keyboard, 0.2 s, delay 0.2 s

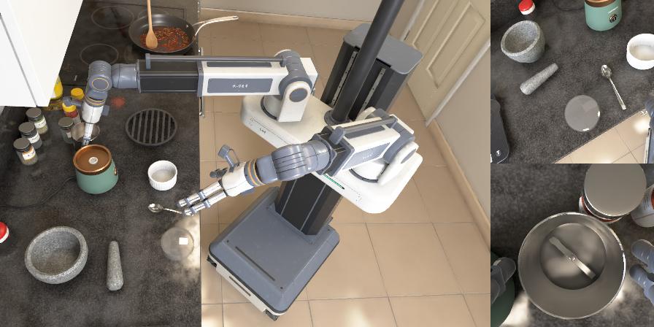R -381 965 824, -32 95 -5, -16 0 99, 103, tips 0 -60 146, 12 60 147, -12 60 147. L 1 760 504, -72 69 12, 42 29 86, 126, tips 0 75 145, 12 -74 147, -12 -74 147. Camera 1033, 11 78 61, 99 -14 0

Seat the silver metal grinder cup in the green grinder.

R> x11 thumb 0 -3 -1 index 0 1 -1 middle 0 2 -1
